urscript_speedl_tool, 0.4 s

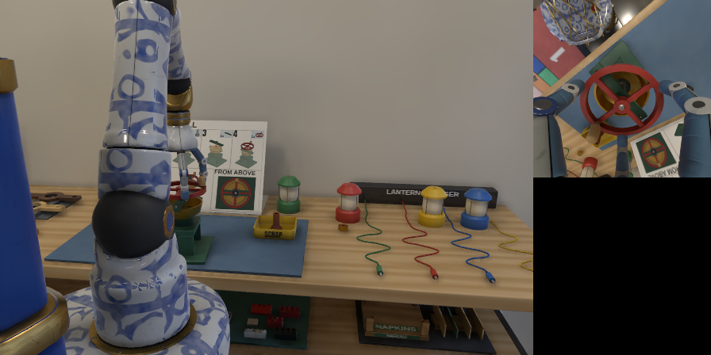R -204 325 1042, 0 100 0, -30 0 96, 112, tips 0 -65 147, 55 32 147, -54 32 147. Base. Camera 503, 0 28 96, 100 0 0

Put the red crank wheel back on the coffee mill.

speedl(in_tool([-0.001, -0.001, 0.019, 0.00, 0.00, 0.00]), a=5)
rq_move(80)
set_thumb([0.000, 0.000, 0.000])
set_index([0.000, 0.000, 0.000])
set_middle([0.000, 0.000, 0.000])
set_base([0.000, 0.000, 0.000])
